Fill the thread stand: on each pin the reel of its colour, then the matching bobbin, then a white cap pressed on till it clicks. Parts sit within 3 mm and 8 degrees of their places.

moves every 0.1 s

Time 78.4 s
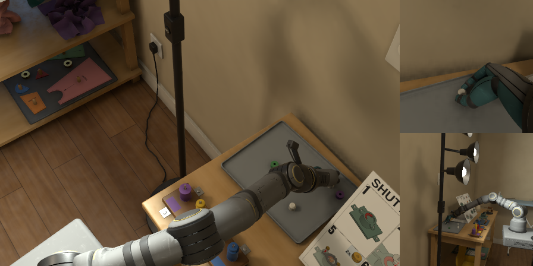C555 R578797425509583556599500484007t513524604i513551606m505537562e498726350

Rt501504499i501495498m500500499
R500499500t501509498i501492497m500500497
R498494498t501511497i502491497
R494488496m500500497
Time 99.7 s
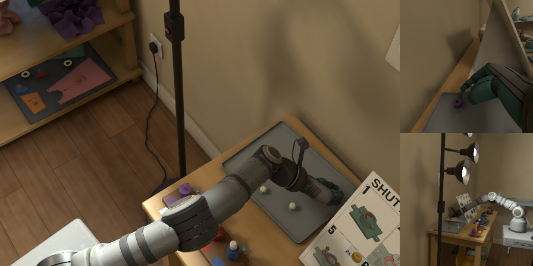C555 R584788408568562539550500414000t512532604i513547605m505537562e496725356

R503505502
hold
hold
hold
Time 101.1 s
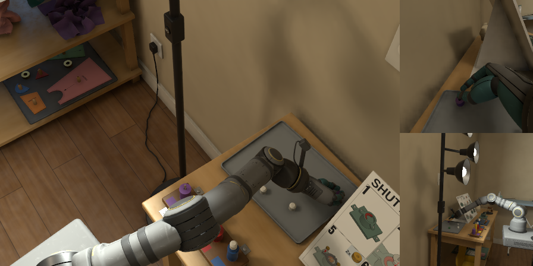C555 R586791409568562540551500414000t512532604i513547605m505537562e496728358

R507519503
R502512502
hold
R499502503
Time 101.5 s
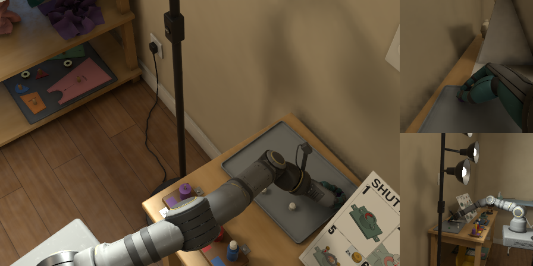C555 R587796410568562540551500414000t514532604i513547605m505537562e497733360

R498502505
R497502506t498499500
R497501507
R497499505t498498500
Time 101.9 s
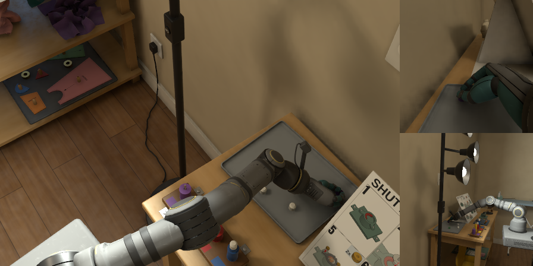C555 R587796411568562540551500414000t514532604i513548605m505537562e496733361

R498497503t498495500i500503500
R497493500t497488500i499510500
R494488497t497481500i499514500
R487485493t500488500
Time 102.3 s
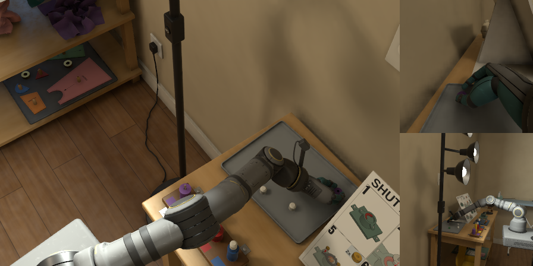C555 R586794412568562540551500414012t511522604i513556605m505537562e496732360

R482486490t501495500i500505500
R482489489e499478485
R486493491t501501500
R491496494
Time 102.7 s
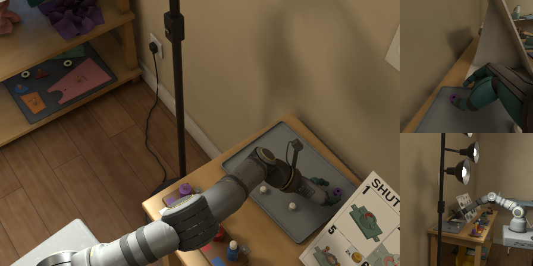C555 R580791409568562540551500414019t512517604i513561605m505537562e496724356

hold
hold
hold
hold
R506504503499502501500
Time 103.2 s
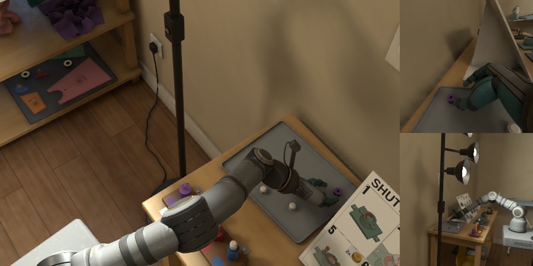C555 R579790408568562540551500414019t513517604i513561605m505537562e496723355

R511510507499503501500
R516516511499506502500
R518519511499507502500
R515517509499507502500
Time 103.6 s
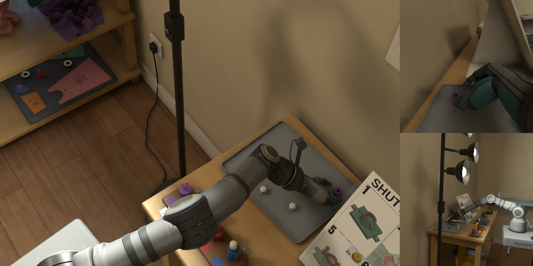C555 R583794411568564536546500411019t513517604i513561605m505537562e496731361

R511513506t500503500i500498500
R506508503t500505500i500495500
R503505501
Rt500504500i500495500
